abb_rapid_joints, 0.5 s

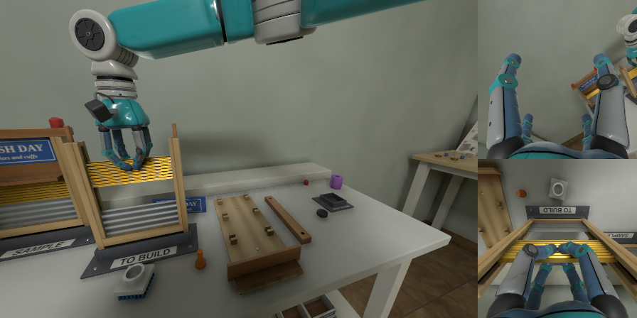R joints 100 24 -91 63 107 -80 28, 537 -49 211, 0 0 -100, 89 47 0, 7, tips 0 -10 122, 11 0 122, 0 10 123, -10 0 122. L joints 19 73 36 143 -109 66 -47, 388 323 533, 93 -36 -7, -36 -93 8, 126, tips 0 73 123, 73 0 123, 0 -73 123, -73 0 123. Torso joints 486. Base. Head -34 17. Camera 154 -53 319, 79 -54 -30, -57 -82 0
T_ROB_R: MoveAbsJ [99.6,24.2,-91.0,62.9,107.4,-79.7,28.1], vmax, fine, tool0;
T_ROB_R: g_MoveTo 7.1;
T_ROB_R: Set_thumb [0.0,-10.4,122.2];
T_ROB_R: Set_index [10.7,0.0,122.2];
T_ROB_R: Set_middle [0.0,10.1,122.6];
T_ROB_R: Set_ring [-10.1,0.0,122.4];
T_ROB_L: MoveAbsJ [19.4,72.8,35.6,142.7,-108.8,65.5,-47.4], vmax, fine, tool0;
T_ROB_L: g_MoveTo 126.1;
T_ROB_L: Set_thumb [0.0,72.7,123.1];
T_ROB_L: Set_index [72.8,0.0,123.1];
T_ROB_L: Set_middle [0.0,-72.8,123.1];
T_ROB_L: Set_ring [-72.8,0.0,123.1];
Set_torso [486.0];
Set_base [0.0,0.0,0.0];
Set_head [-34.4,17.2];

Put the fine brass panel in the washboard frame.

T_ROB_R: MoveAbsJ [95.2,21.7,-94.4,61.6,105.4,-74.1,28.0], vmax, fine, tool0;
T_ROB_R: g_MoveTo 0.0;
T_ROB_R: Set_thumb [0.0,4.8,112.5];
T_ROB_R: Set_index [-11.0,0.0,107.4];
T_ROB_R: Set_middle [0.0,-12.4,106.7];
T_ROB_R: Set_ring [12.5,0.0,106.8];
T_ROB_L: MoveAbsJ [19.5,72.9,35.5,142.6,-108.8,65.5,-47.4], vmax, fine, tool0;
Set_base [0.1,0.0,0.0];
